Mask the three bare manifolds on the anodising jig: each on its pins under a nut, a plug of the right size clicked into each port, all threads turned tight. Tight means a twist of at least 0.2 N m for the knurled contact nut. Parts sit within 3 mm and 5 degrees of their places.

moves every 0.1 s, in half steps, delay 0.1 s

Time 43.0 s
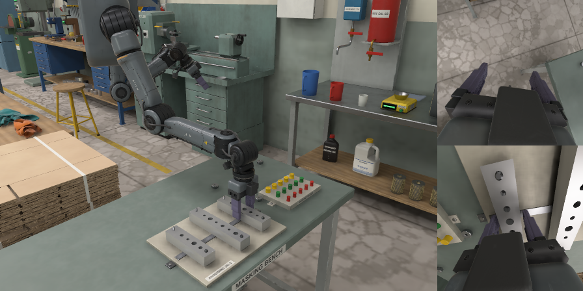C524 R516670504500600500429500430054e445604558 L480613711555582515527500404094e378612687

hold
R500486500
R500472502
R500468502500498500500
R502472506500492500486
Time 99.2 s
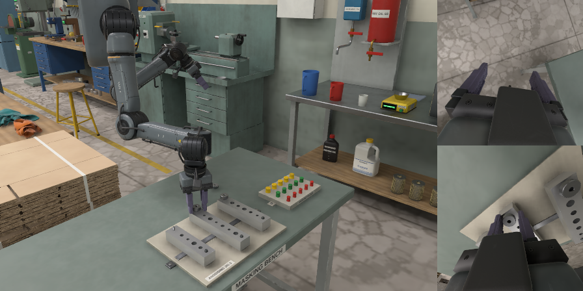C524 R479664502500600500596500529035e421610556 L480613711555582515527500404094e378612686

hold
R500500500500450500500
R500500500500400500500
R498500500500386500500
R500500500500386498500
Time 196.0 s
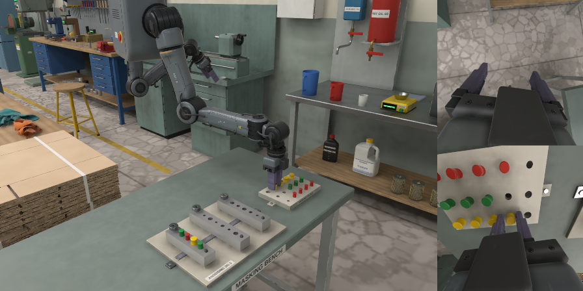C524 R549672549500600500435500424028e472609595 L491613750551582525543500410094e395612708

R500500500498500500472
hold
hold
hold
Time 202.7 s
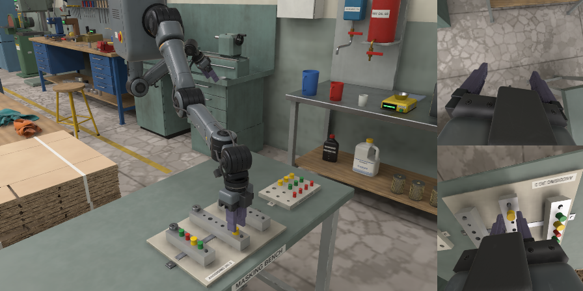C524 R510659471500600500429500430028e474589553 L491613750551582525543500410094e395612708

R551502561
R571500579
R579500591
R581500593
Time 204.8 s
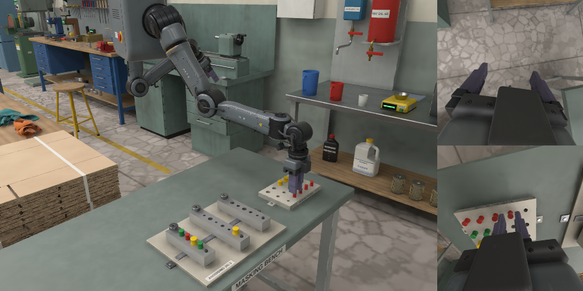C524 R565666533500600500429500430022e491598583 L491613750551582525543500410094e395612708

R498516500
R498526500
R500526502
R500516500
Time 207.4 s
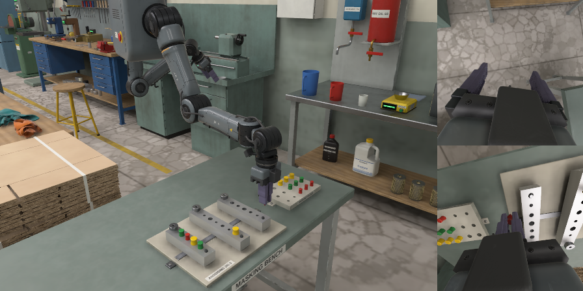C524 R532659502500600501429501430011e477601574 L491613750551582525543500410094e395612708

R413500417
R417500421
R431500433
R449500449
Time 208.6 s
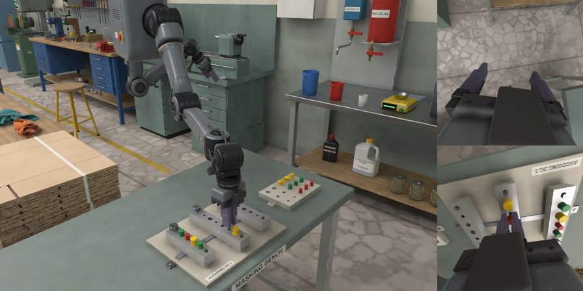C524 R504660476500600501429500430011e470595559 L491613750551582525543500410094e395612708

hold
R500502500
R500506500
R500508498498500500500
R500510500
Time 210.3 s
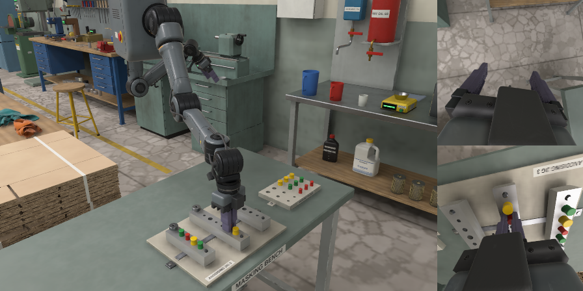C524 R504664476500600499429499430011e469596560 L491613750551582525543500410094e394611709

R502494498
hold
hold
hold
hold
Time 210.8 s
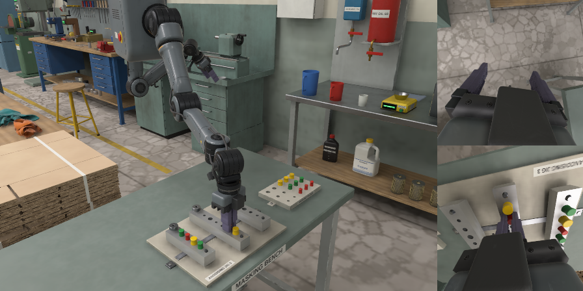C524 R504664476500600500429500430011e470594558 L491613750551582525543500410094e395612708

R500496500500500500511
R500498500
R500500500
hold
R500502502
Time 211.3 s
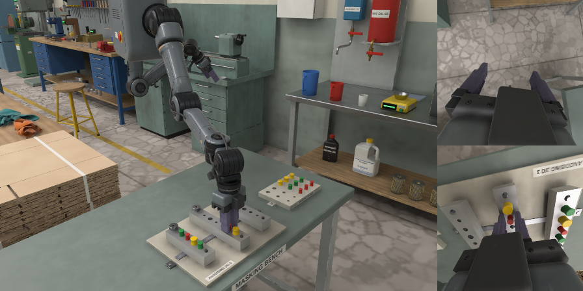C524 R504664476500600500429500430022e470594559 L491613750551582525543500410094e395612708

hold
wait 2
R500488500
R500476502
R502476504
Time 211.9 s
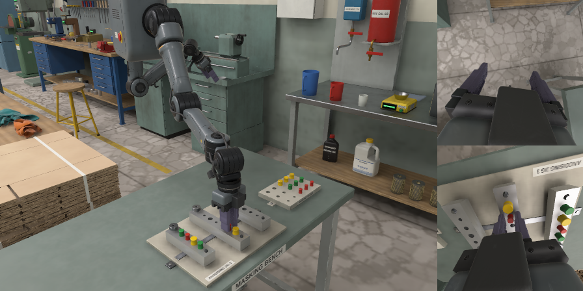C524 R504662476500600500429500430022e470594559 L491613750551582525543500410094e395612708

R508482510500500500503
R528490532
R547498557
R565502581
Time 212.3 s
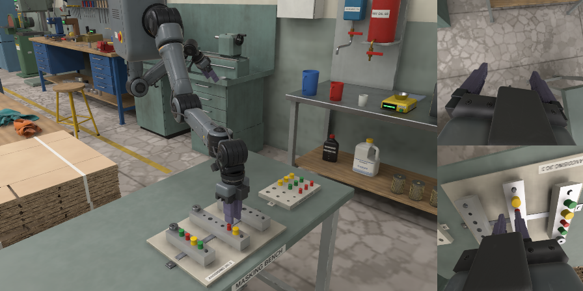C524 R509659481500600499429499430022e470597562 L491613750551582525543500410094e395612709

R577500595
R581500599
R581500599
R581500599
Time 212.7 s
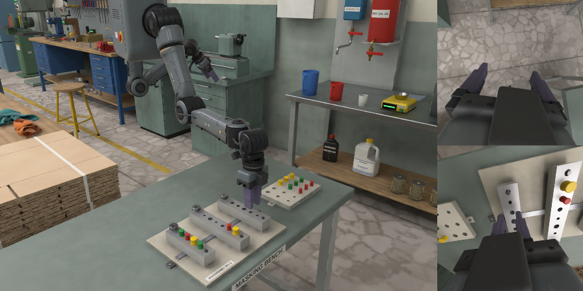C524 R526659502500600499429499430025e472603574 L491613750551582525543500410094e395612709

R581502599
R581502599
R581500597
R581500597502500498500
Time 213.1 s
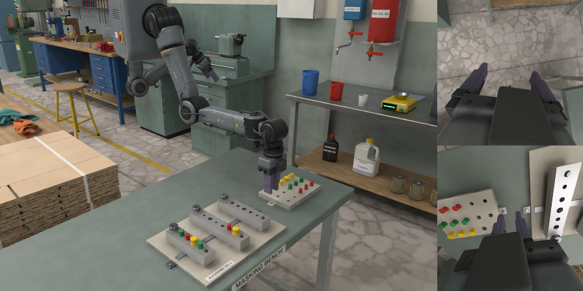C524 R544659524500600499429499430025e475605583 L491613750551582525543500410094e395612709

R579500595
R567508583
R551516565
R532526538
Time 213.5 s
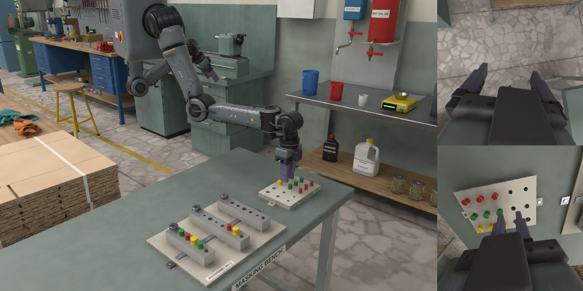C524 R560660544500600500429500430025e481604588 L491613750551582525543500410094e395612709

R516532518
R506526506
R500516502
hold
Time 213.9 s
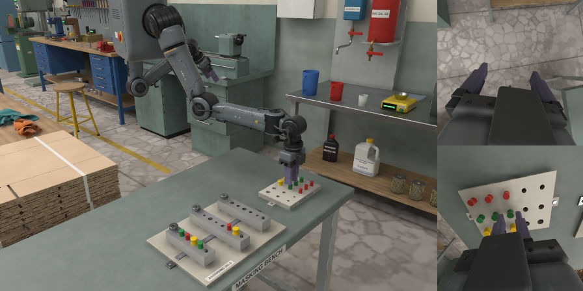C524 R564666548500600500429500430025e484603590 L491613750551582525543500410094e395612708

R500502500
hold
hold
R500514500
R500528500
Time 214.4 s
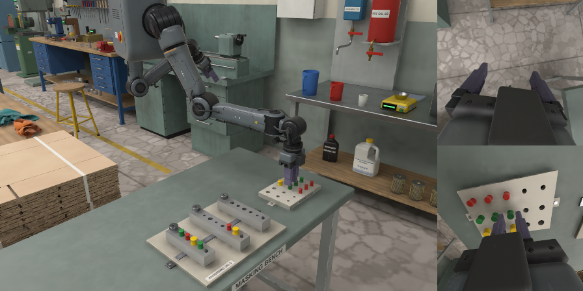C524 R564666548500600500429500430025e484603591 L491613750551582525543500410094e395612708

R500526500
R500516500
hold
hold
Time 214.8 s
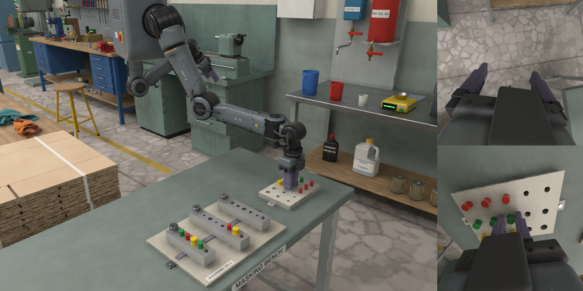C524 R564671548500600500429500430025e485603591 L491613750551582525543500410094e395612708

R500500500500500500475
hold
hold
hold
hold
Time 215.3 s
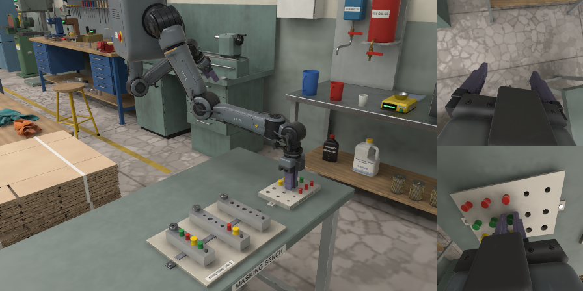C524 R564672548500600500429500430014e485603591 L491613750551582525543500410094e395612708

hold
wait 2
R498482498
R494460494
R478448478
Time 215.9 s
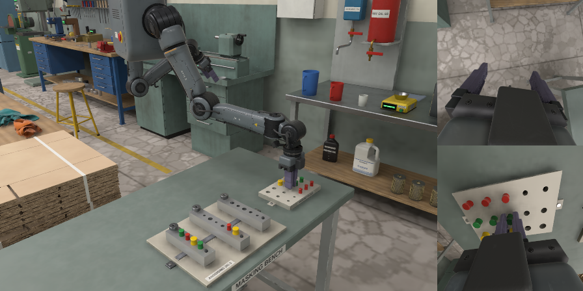C524 R563669547501600500429500430014e485603591 L491613750551582525543500410094e395612708

R458446458
R435462431500500502500
R419482413
R413496405
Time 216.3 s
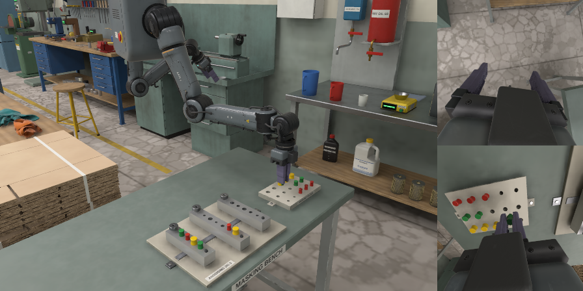C524 R552659536500600500429500430014e479605588 L491613750551582525543500410094e395612708

R411500405
R409500405
R409500405
R411500405
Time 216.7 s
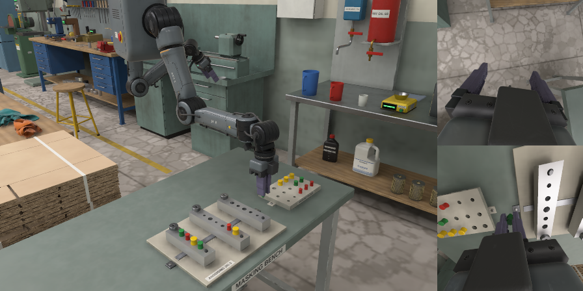C524 R532659514500600500429500430014e472606583 L491613750551582525543500410094e395612708

R411500405
R411500405
R413500409
R425500419
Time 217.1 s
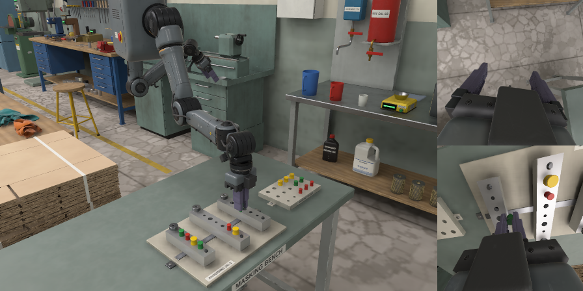C524 R512659493500600500429500430014e469603574 L491613750551582525543500410094e395612708

R441500435
R460500460
R480502480
R494504494
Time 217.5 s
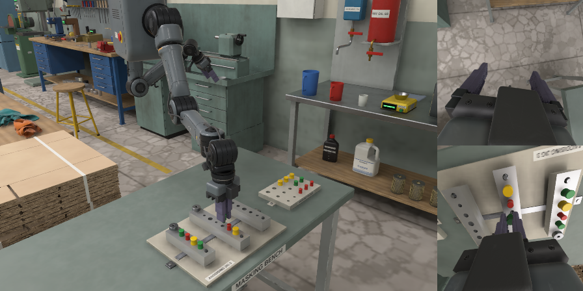C524 R500659481500600500429500430014e467600566 L491613750551582525543500410094e395612708

R500506498
hold
R500502500
hold
R500502502
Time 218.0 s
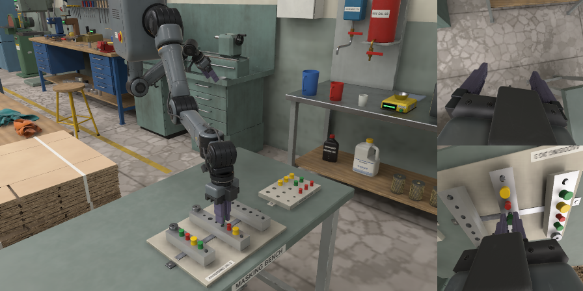C524 R500660480500600500429500430014e467599565 L491613750551582525543500410094e395612708

hold
hold
hold
R500504500
R500508500
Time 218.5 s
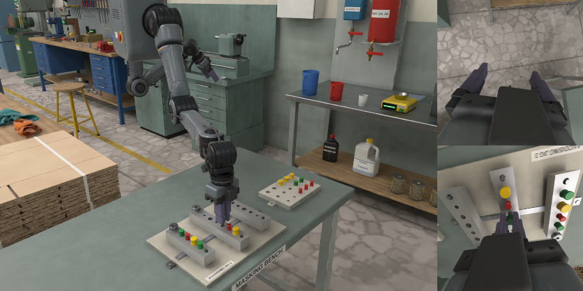C524 R500660481500600500429500430014e467599565 L491613750551582525543500410094e395612708

R500510500
R500510500
hold
hold
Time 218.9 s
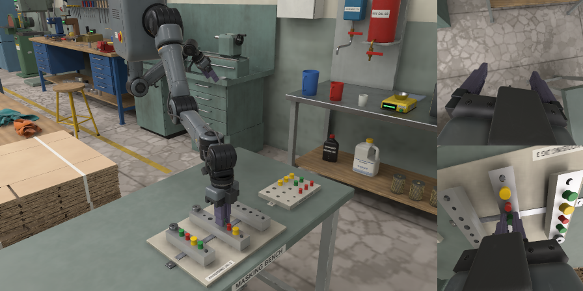C524 R500662481500600500429500430014e467599565 L491613750551582525543500410094e395612708

hold
R498512504
R496526508
R496532514
R492540520
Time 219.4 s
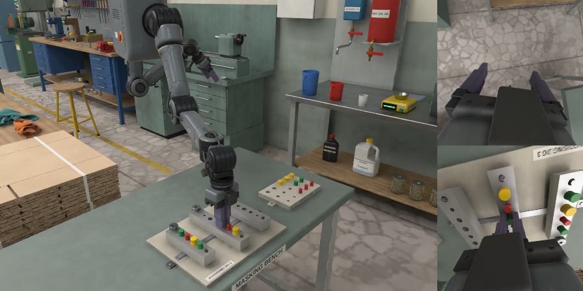C524 R500664481500600499429500430014e467599565 L491613750551582525543500410094e395612708

R492542522
R492538520
R496518512
R500498500
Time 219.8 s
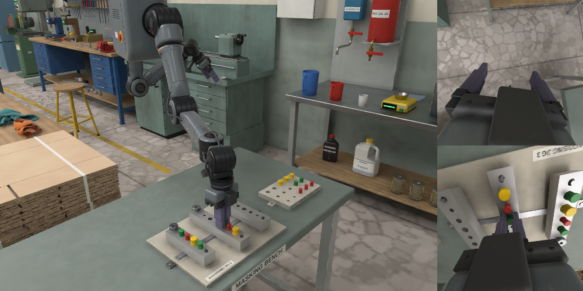C524 R500664481500600498429499430014e466600566 L492613750551582525543500410094e395611709

R502494498
R502492498
hold
hold
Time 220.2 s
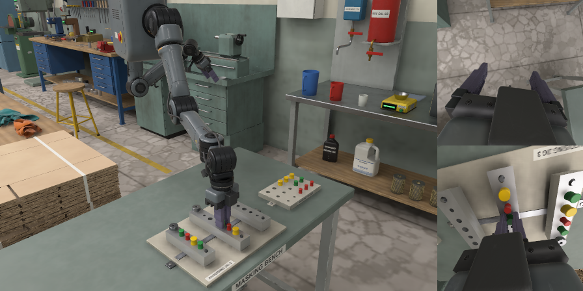C524 R500664481500600500429500430014e467599565 L491613750551582525543500410094e395612708

R502496500500500500511
R500498500
hold
R500500500
hold
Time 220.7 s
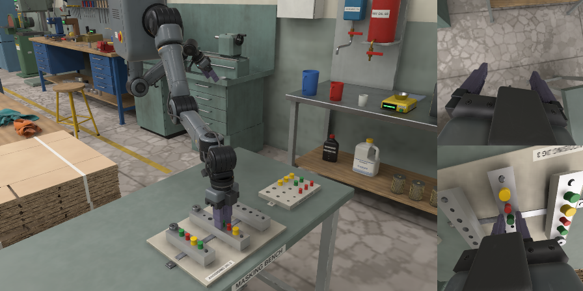C524 R500664480500600499429500430025e467599565 L491613750551582525543500410094e395612708

hold
hold
hold
R500488500
R500478502
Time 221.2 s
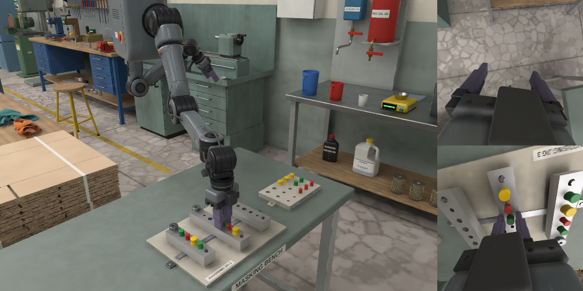C524 R500664480500600500429500430025e467599565 L491613750551582525543500410094e395612708

R500476502
R504482502
R516490512
R534496526500500500497
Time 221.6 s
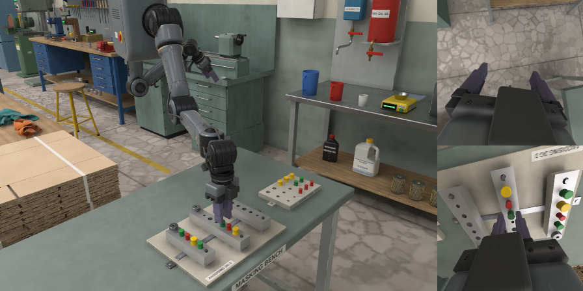C524 R500659481500600500429500430025e467599565 L491613750551582525543500410094e395612708

R557500549
R577500565
R587502573
R591500575
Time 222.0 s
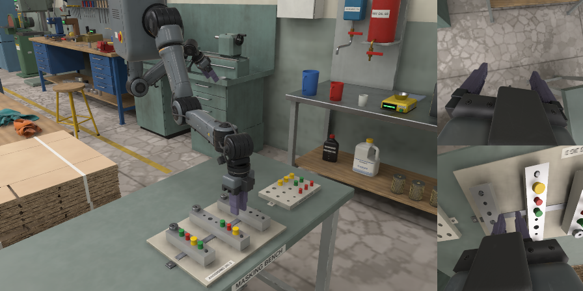C524 R514659493500600499429499430022e469602571 L491613750551582525543500410094e395612709

R593500577
R593500577
R591500577
R593500575
